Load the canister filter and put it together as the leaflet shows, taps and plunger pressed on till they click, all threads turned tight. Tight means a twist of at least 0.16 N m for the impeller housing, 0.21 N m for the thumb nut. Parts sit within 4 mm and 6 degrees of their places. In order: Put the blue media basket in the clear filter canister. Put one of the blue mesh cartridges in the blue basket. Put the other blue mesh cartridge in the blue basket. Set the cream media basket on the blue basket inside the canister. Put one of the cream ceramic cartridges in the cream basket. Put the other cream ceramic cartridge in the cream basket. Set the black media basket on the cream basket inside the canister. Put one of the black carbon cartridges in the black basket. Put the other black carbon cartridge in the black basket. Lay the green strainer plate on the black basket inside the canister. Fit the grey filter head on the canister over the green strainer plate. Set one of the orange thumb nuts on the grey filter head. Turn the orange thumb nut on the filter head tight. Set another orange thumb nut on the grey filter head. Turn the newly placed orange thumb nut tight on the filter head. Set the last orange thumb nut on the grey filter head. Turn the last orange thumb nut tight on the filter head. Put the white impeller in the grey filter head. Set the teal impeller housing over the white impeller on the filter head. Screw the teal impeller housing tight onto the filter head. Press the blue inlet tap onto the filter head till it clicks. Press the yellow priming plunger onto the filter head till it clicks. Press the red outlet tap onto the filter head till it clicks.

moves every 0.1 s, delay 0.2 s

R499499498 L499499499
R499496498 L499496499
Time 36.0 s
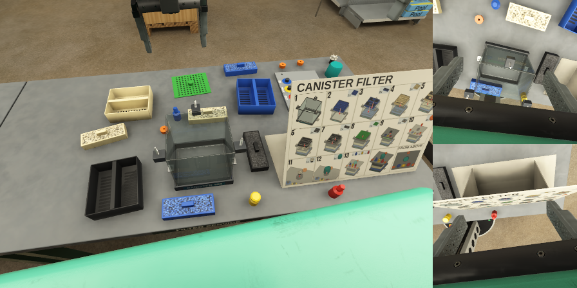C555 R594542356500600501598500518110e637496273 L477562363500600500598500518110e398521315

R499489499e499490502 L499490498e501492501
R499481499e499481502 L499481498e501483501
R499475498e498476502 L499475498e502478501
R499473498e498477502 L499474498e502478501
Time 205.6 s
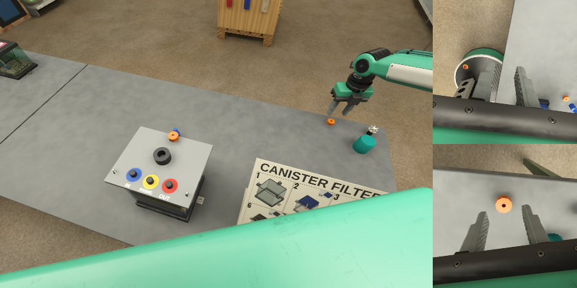C555 R615642386500600500600500495046e643555303 L358580298500600500531500595028e337552212

R499529497
R499524498
R499514499
R500504499
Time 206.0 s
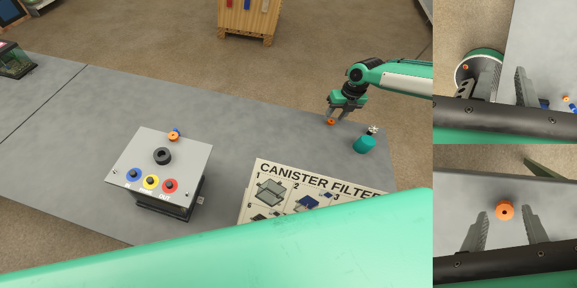C555 R614651385500600500600500495046e642557305 L358580298500600500531500595028e337552212

hold
hold
R501499499500500500472
hold
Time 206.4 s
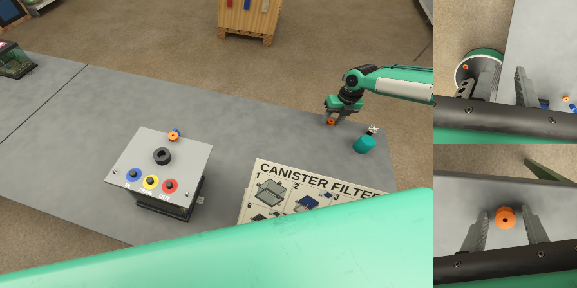C555 R614655385500600500600500495046e641559306 L358580298500600500531500595028e337552212

R500499499
hold
hold
hold
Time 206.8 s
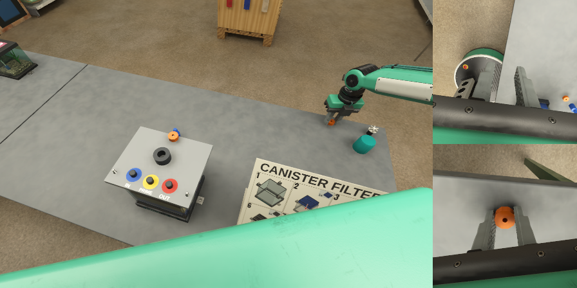C555 R614655385500600500600500495025e641559306 L358580298500600500531500595028e337552212

R500499499500500500504
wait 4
R497486498500497500500
R490472495500492500500
R475465488500481500500e505487494
R460466481500470500500
R451469477500463501500
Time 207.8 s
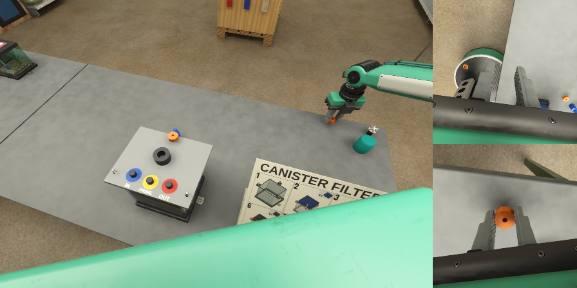C555 R612650384500600500600500500025e643557304 L358580298500600500531500595028e337552211

R447472476499460501500
R446475475499458500500
R445477475500458500500e491492513
R446478475500458501500e489492516
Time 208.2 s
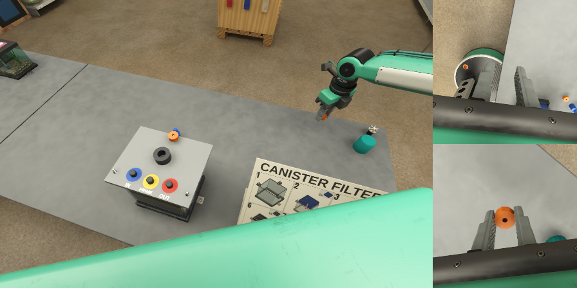C555 R593636376500600500587500549025e644553303 L358580298500600500531500595028e337552212

R446479475499458501500e485492520
R445480474499458501500e481492524
R445480475500458501500e478491526
R445481475500457500500
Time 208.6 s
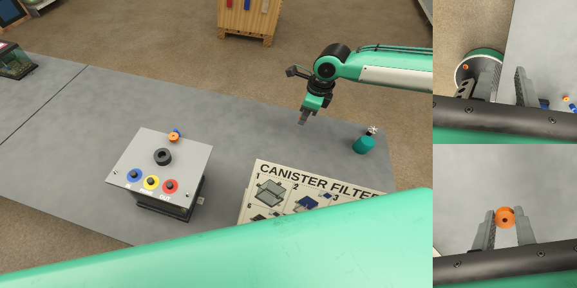C555 R569628366500600500541500591025e640550309 L358581298500600500531500595028e337553212

R445482474500457500500
R445482474499458501500
R444482474499458501500e462487532
R444483475500457501500
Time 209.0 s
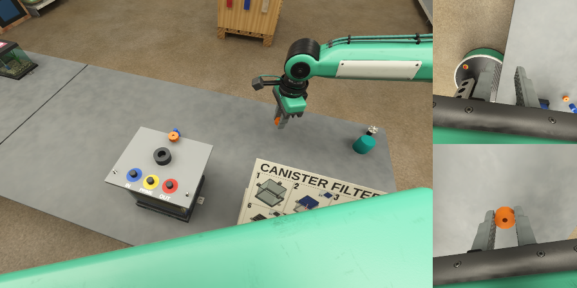C555 R545619355501600501479499598025e629546321 L358580298500600500531500595028e337552212

R445483475500457501500
R445484475500458501500
R445485474500457500500e445489527
R445485474500457500500e442490524
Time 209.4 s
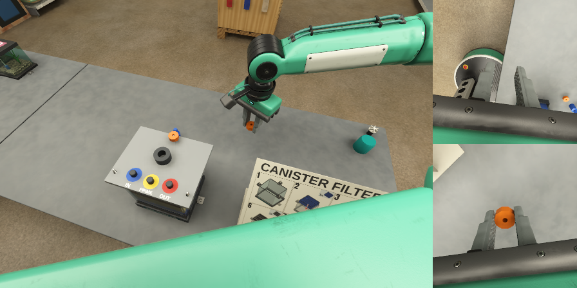C555 R521612345500600500424500566025e612541335 L358580298500600500531500595028e337552212

R445485474499457501500e441491519
R445487474499457501500
R444487474500456501500
R443487474500456501500
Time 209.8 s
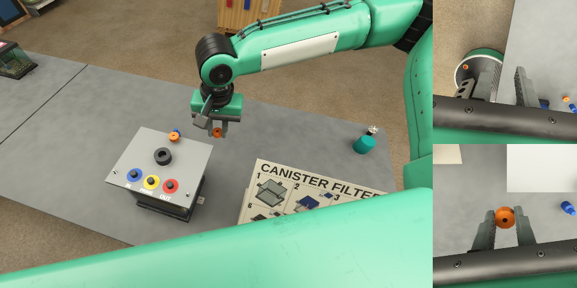C555 R496606334500600500400500507025e587537345 L358580298500600500531500595028e337553211

R443488474500456501500e437499504
R445490474500457501500e438498499
R444491473500456501500e436501495
R444493474500456500500e436504491
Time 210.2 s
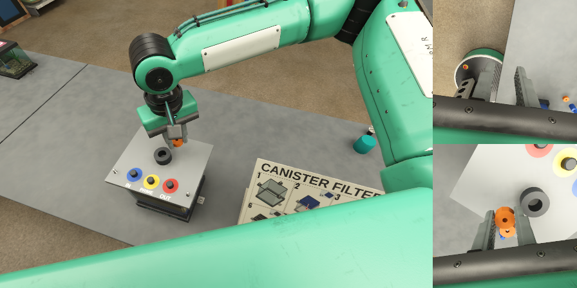C555 R472601323500600500417500445025e560536349 L359580298500600500531500595028e337552212

R447497475500458500500e441506488
R457503480500466501500e455508489
R472508486500477501500
R487507493500488501500
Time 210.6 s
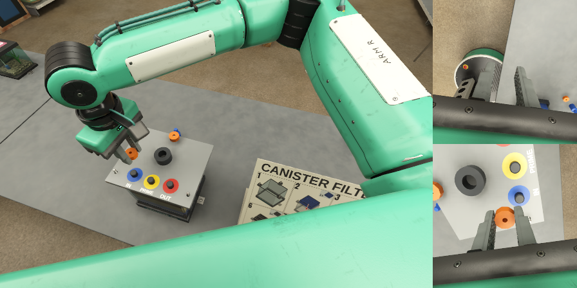C555 R447598313501600500466501406025e533536346 L359580298500600500531500595028e338552212

hold
hold
hold
hold
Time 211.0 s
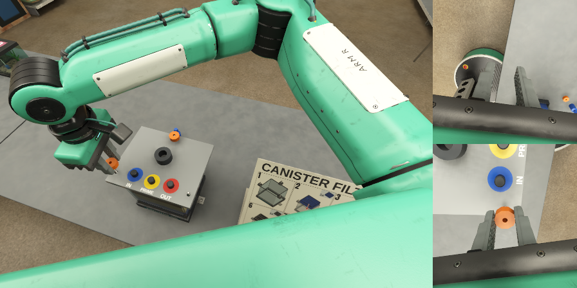C555 R439601309500600500488500401025e525539344 L359580298500600500531500595028e338552212

hold
hold
R503499500
hold
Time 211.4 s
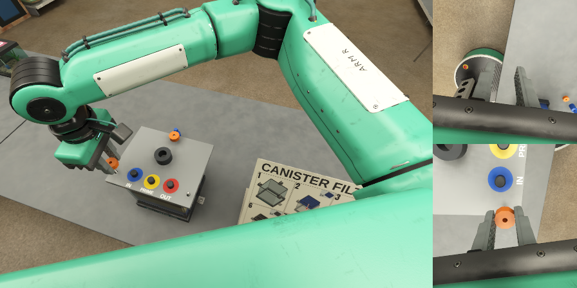C555 R439601309500600500488500401025e525539344 L359580298500600500531500595028e338552212

hold
hold
R499503499
R494510500
R493515500
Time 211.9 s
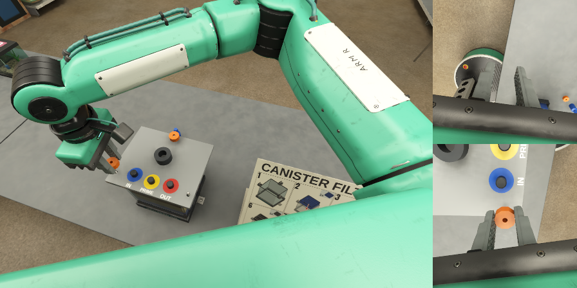C555 R440601309500600500487500401025e526539344 L359580298500600500531500595028e338552212

R496515499
R500510499
R501504499
hold
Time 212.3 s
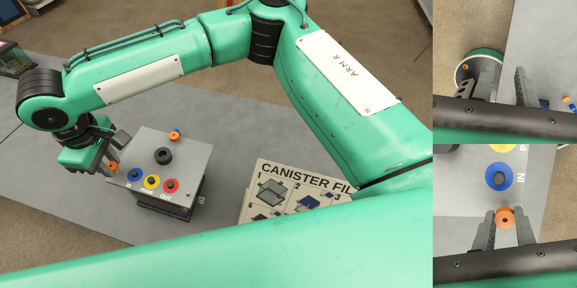C555 R437606310500600500487500401025e523543343 L359580298500600500531500595028e338552212

hold
hold
R502502499
R502505499499503500500
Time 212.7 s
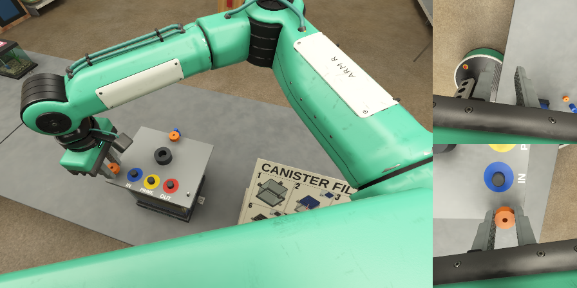C555 R437608310500600500487500401025e523543343 L359580298500600500531500595028e338552212

R502505499499523500500
R502502498500545500500e498498499
R502501498500555500500
R502501498500557500500e497494498
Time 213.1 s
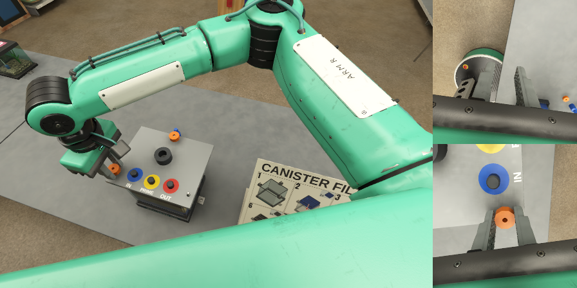C555 R437609310500600500465500406025e523544344 L359580298500600500531500595028e338552212

R502501498500558499500
R502501498500558499500
R502501499501557500500e497494498
R502501499500558499500
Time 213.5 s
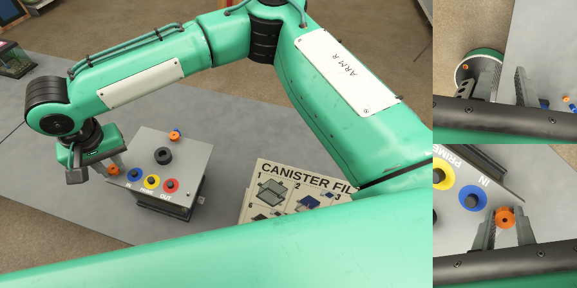C555 R437609310499600500407499463025e523541343 L359580298500600500531500595028e338552212

R502501499500559499500
R502501499501558499500e497494498
R502501499500558499500
R502501499500559499500e496492497
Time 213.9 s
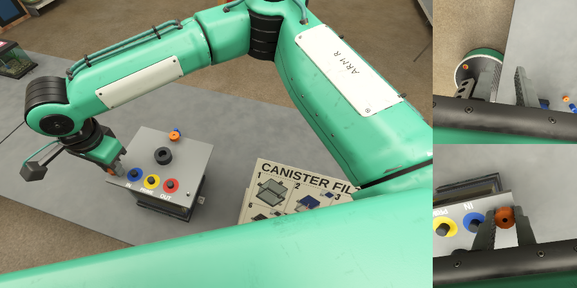C555 R437609310499600500411499545025e523539343 L359580298500600500531500595028e338552212

R502501499500558499500
R502501499500558499500
R502501499501558499500e497491497
R502501499501558499500
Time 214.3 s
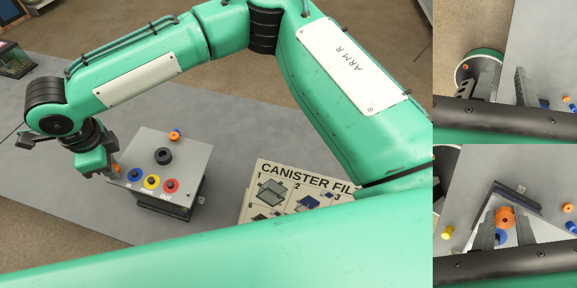C555 R436609310500600500475500597025e522536342 L359580298500600500531500595028e338552212

R502501499500558499500e496490496
R502501499500558499500
R503501499501557499500
R503501499501558499500e496488495
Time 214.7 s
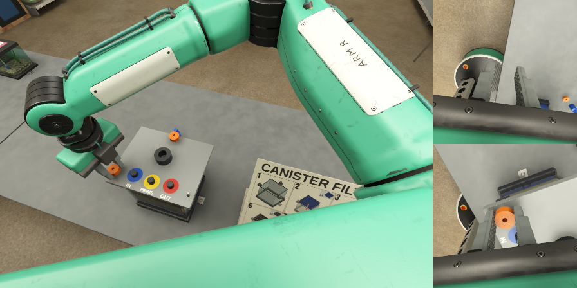C555 R436609310500600500557501582025e521532341 L359580298500600500531500595028e338552212

R503501499501558499500
R503501499501557499500e495487494
R503501499500558499500
R503501499500558499500e494485492
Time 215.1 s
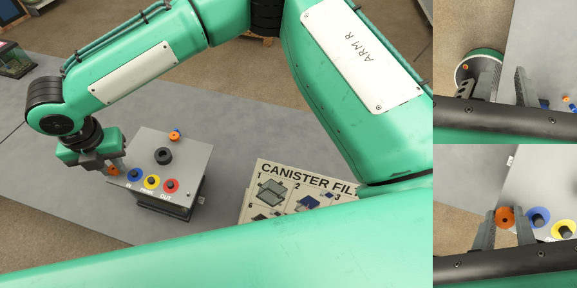C555 R437609310499600500599501512025e521527339 L359580298500600500531500595028e338552212

R503501499500558499500
R503501499500554499500
R502501499500535499500
R502501499500513499500
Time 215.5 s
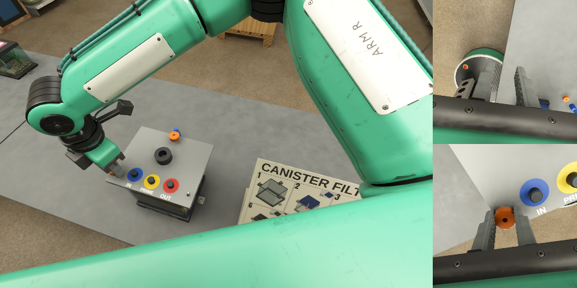C555 R437609310499600500575501434025e520520337 L359580298500600500531500595028e338552212

hold
hold
R501499499500500500500
hold
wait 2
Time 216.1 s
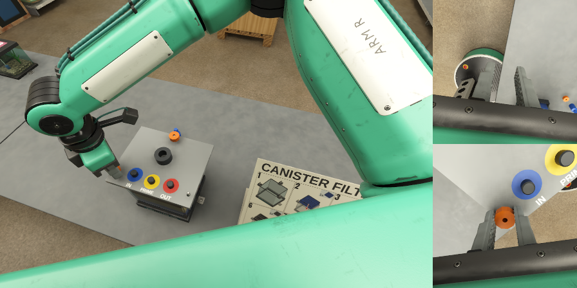C555 R437609310499600500560500420025e519518335 L359580298500600500531500595028e338552212

R502500499500499500510
R502501499500495500500
R502500500500477500500
R501499499500457500500
R501498499500447500500e501515506
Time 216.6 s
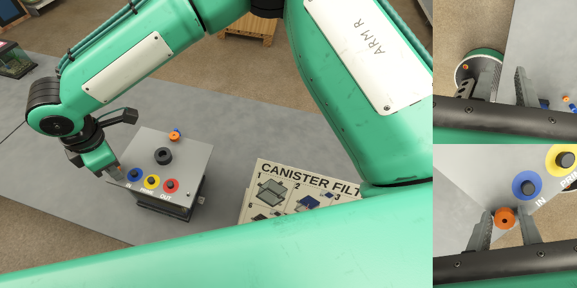C555 R437610310500600500562500422035e519518336 L359580298500600500531500595028e338552212

R501498499500445500500
R501499499500444500500e501514505
R501500498500444500500
R501499499500445500500
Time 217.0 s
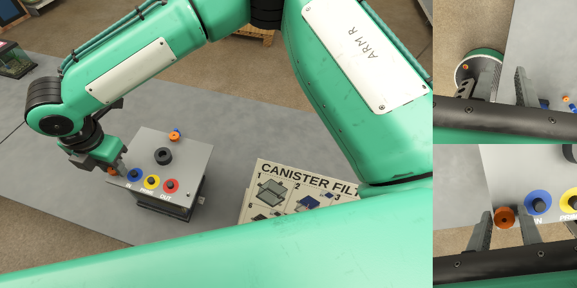C555 R437609310500600500598500481035e520524338 L359580298500600500531500595028e338552212

R502499499499445500500e501513504
R501499500499444500500
R501499499500443500500e500512503
R501499499500443500500
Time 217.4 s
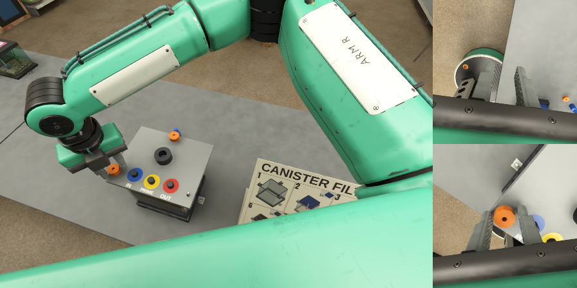C555 R437609310500600500580500559035e521530340 L359580298500600500531500595028e338552212

R501499499500444500500e500509502
R501500499500444500500
R501499499500444500500e499508501
R501499499499445500500
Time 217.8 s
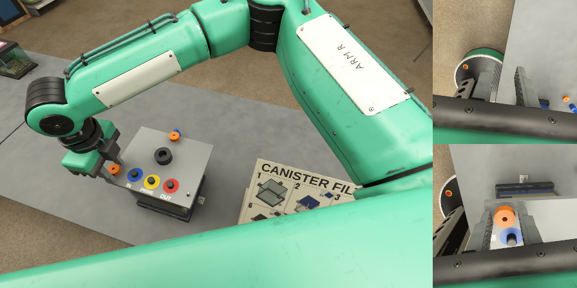C555 R437610310500600500509500600035e522535342 L359580298500600500531500595028e338552212

R501499499499444500500e499508501
R502500499500444501500
R501499499500443501500
R501499499500443500500e500507501
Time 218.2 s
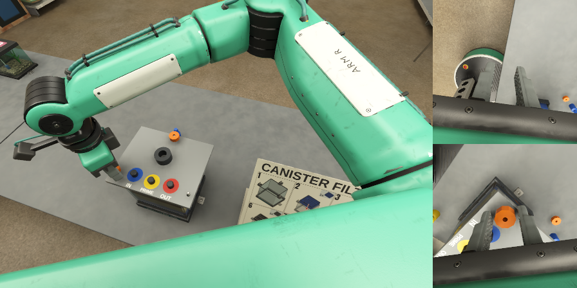C555 R437609310500600499433501575035e522538342 L359580298500600500531500595028e338552212

R501499499500444500500
R501500499500444500500e498507500
R501499499500444500500
R502499499500443500500e499504500
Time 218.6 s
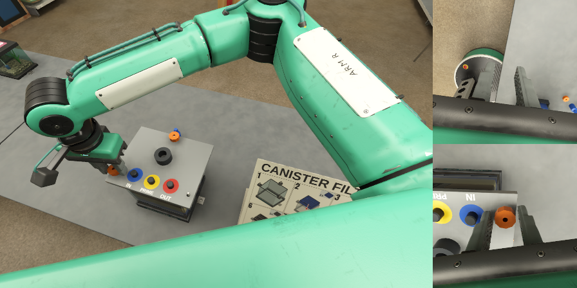C555 R437609310500600500400500501035e522541343 L359580298500600500531500595028e338552212

R502499499499444500500
R501499499499444501500
R501499500499444501500e499504500
R501499500500444500500
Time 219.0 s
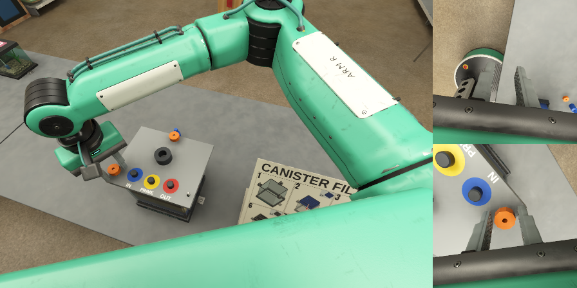C555 R437609310500600500432500426035e523543343 L359580298500600500531500595028e338552212

R501499499500447500500
R501500498500467500500
R502499499500488500500
hold
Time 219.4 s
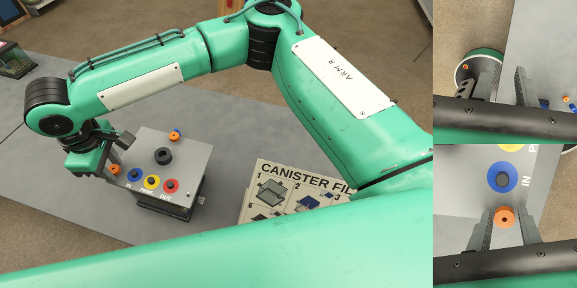C555 R437610310500600500507500400035e523545344 L359580298500600500531500595028e338552212

hold
R501499499500501501483
R501499499500506501500
R501499500500525500500e498497499
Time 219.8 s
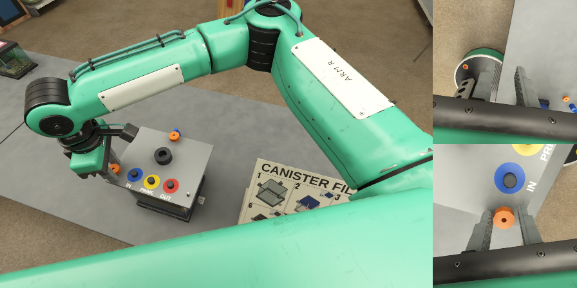C555 R437609310500600500517500402035e523546344 L359580298500600500531500595028e338552212

R501499498500544500500
R501499498500554500500
R501499499500555500500e499495499
R501499499500557500500
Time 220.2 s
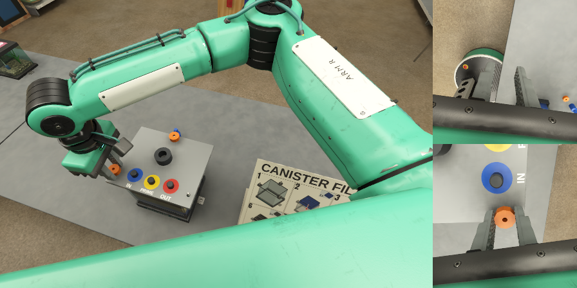C555 R437610310500600500473500404027e523545344 L359581298500600500531500595028e338552212

R502499499500557500500
R502500499501556500500e499494499
R502500499501556499500
R502500499500556499500
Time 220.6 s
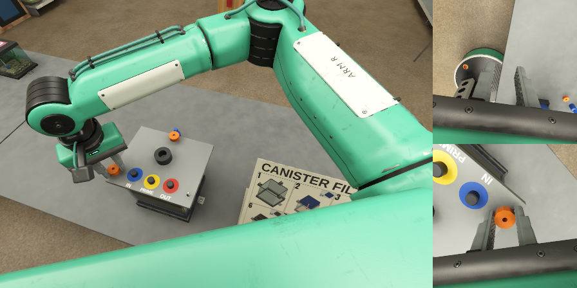C555 R437609310499600500410499456027e523543343 L359580298500600500531500595028e338552212

R502500499500556499500e497494498
R502500499500555499500
R502500499500556499500
R502500499500557499500e498493498
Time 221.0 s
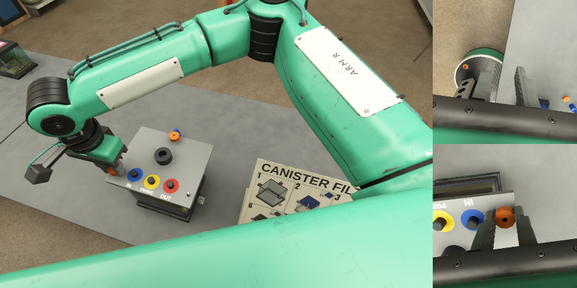C555 R437610310499600500407499536027e523540343 L359580298500600500531500595028e338552212

R502500499500556499500
R502500499500556499500
R502500499500556499500e496493497
R502500499500557499500
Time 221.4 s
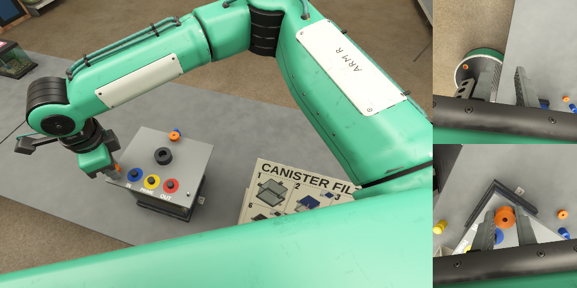C555 R437610310499600500463500593027e523537342 L359580298500600500531500595028e338552212

R502500499500556499500
R502500499500556499500e497492497
R502500499500556499500
R502500499500557499500e495488495
